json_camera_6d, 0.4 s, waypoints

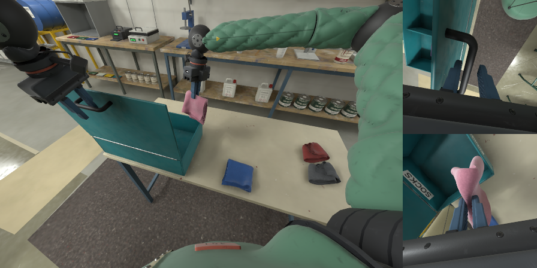R -28 -174 630, -12 78 61, 67 -39 63, 10. L -324 -68 401, 5 57 82, -30 79 -53, 29. Base. Head -12 46. Camera 628, 0 -69 -72
{"right": {"position": [-0.028, -0.174, 0.630], "rotation": [-0.730, -0.487, 0.479, 0.673, -0.389, 0.629], "gripper": 0.010}, "left": {"position": [-0.324, -0.068, 0.401], "rotation": [0.954, 0.217, -0.206, -0.295, 0.793, -0.533], "gripper": 0.029}, "base": [0.000, 0.000, 0.000], "head": [-0.209, 0.803]}

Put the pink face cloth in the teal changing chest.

{"right": {"position": [-0.189, -0.171, 0.625], "rotation": [-0.887, -0.331, 0.323, 0.454, -0.485, 0.748], "gripper": 0.006}, "left": {"position": [-0.325, -0.068, 0.400], "rotation": [0.954, 0.217, -0.206, -0.296, 0.793, -0.533], "gripper": 0.029}, "base": [0.000, 0.000, 0.000], "head": [-0.208, 0.803]}
